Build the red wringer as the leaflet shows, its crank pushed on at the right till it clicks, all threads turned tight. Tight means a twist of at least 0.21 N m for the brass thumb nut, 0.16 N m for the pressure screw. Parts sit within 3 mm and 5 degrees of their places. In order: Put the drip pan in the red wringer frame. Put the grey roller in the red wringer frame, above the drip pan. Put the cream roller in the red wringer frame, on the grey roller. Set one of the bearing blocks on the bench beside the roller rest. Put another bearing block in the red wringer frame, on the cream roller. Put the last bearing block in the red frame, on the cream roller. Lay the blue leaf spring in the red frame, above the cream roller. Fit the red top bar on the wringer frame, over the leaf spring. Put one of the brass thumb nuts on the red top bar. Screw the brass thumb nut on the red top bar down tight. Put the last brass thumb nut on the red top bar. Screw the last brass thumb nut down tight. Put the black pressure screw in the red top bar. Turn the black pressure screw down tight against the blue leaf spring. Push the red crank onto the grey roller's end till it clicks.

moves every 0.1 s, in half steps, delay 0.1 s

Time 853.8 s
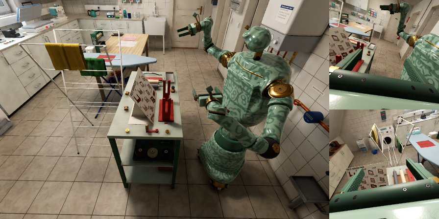C540 R525579567405530498497497600110e601617610 L555617432496507600599490505110e618648356

hold
R503494500 L501492501
R503480500e500484500 L503478500e503480503
R504462501e503466500 L504462501e506462506
R506448500e504450501 L504450501e504450507
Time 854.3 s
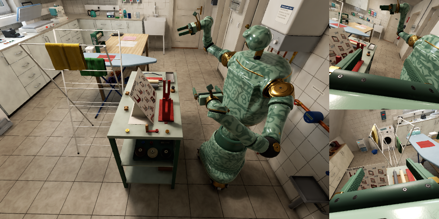C540 R525576567405530498497497600110e601616610 L555613432496507600599490505110e618646357

R503444500e507444501 L503446500e500448506
R500448500e509446503 L499450499e502450504
R499458499500500500500e509452503 L499458499e503454506
R499458499e507454501 L500460500e503456506
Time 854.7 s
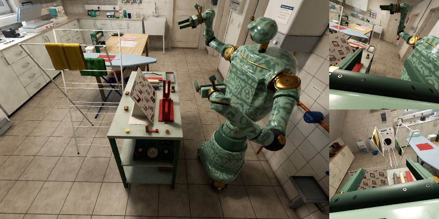C540 R526565567405530498497497600110e602604611 L555602432496507600599490505110e618635358

R499464499e504460501 L500464500e504458504
R499478499e503476500 L500478500e506466506
Re499492499 L499494499
hold
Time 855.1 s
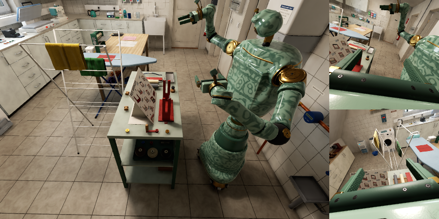C540 R525559567404530498498497600110e603596611 L555596432496507600599490505110e619627359

hold
hold
hold
B501500501
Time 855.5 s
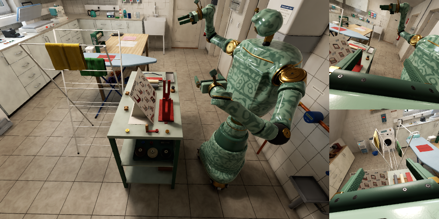C540 R525560566405530498498497600110e603596611 L555597431496507600599490505110e619626359

B505500504
B510500508
B515501512
B520501515
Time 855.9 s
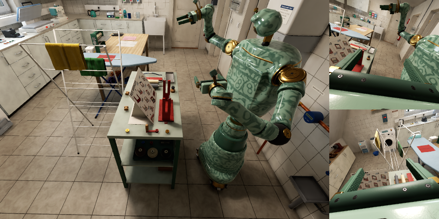C540 R522559564405530497496497600110e599596610 L553596429494507600599490506110e619626358

B524501518
B526502520
B527502521
B528502522
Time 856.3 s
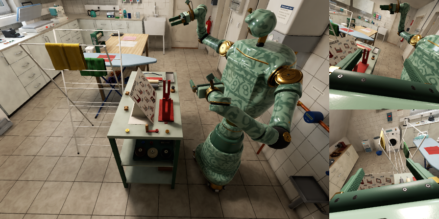C540 R507560553405530492490497600110e584596604 L546597421489507599599490512110e616626353

B526501521
B524501518
B520501515
B516501512
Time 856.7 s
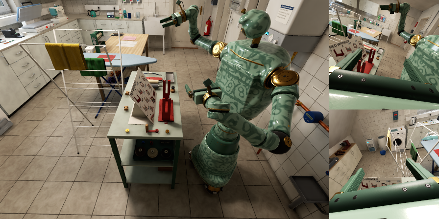C540 R492560541406530486485497599110e566596596 L539597411483507598598490518110e613626348

B510500509
L503498503 B505500504
hold
hold
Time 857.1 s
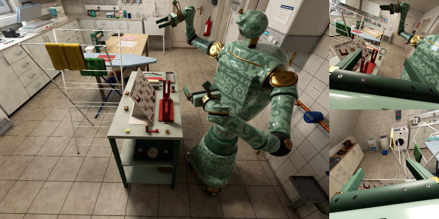C540 R488560536406530484483497598110e558596592 L537597407481507598597490520110e612626345

hold
hold
hold
hold
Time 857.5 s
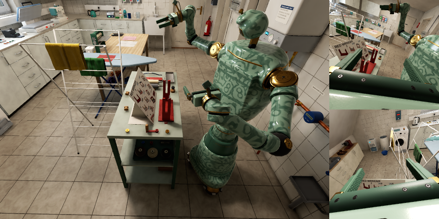C540 R488559536406530484483497598110e558596592 L537597407481507598598490520110e612626345

hold
R490530507483506489500
R479562516464512477500
R469588523453516469500
R468602528447518463500
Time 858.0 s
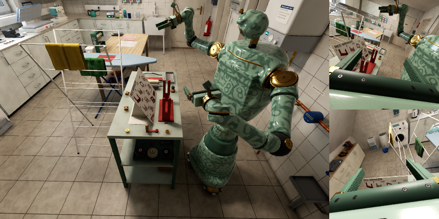C540 R486566538408535484487511599110e557601591 L538597407481507598598490520110e612626345

R474610530451520461500
R481610534458520463500
R490608540465518467500e525566491
R497606547471518470500e542556502
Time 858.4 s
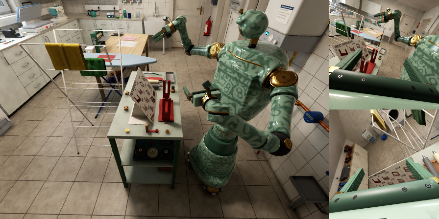C540 R480588545417552480508547588110e556618587 L537597408481507598598490520110e612626345

R505602552477516472500e547550503
R511600558480516475500e551544505
R514596563481516474500e550540503
R518592567482516472500e545530502
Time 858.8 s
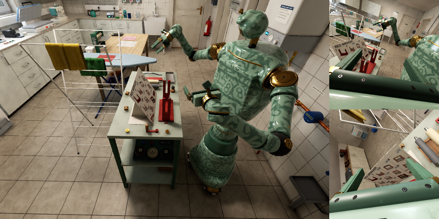C540 R481610556426563478529559575110e566630586 L537597408481507598598490520110e612626345

R521588573484518471500e547514509
R524582579485520469500
R526578583488522469500
R527576587491522466500e529486516
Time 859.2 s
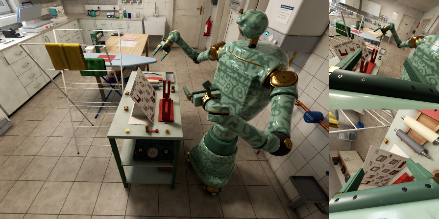C540 R485629571437575478550561561110e575635587 L537597408481507598598490520110e612626345

R527572590494524466500e526472522
R530570590496526466500e522470521
R533568590499526469500e519468521
R536568590502526469500e513470518
